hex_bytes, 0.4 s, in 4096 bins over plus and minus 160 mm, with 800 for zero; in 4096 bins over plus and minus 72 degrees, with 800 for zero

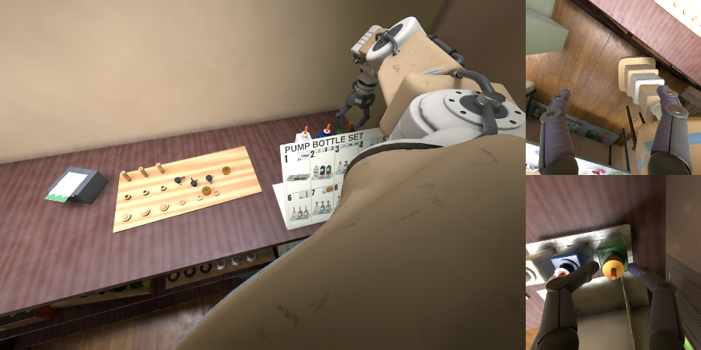R 339 519 628, 0 100 0, 100 0 -5, 42, tips 0 -29 146, 0 29 147. L -462 190 -80, 0 100 0, 67 0 75, 126, tips 0 75 146, 0 -74 147. Base. Head -48 53. Camera 1470, 0 80 59, 100 0 0

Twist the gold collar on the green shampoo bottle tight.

7EC802801800800800C0C80083F8008007B9801800800800800800800000800800800800800800800800800800800
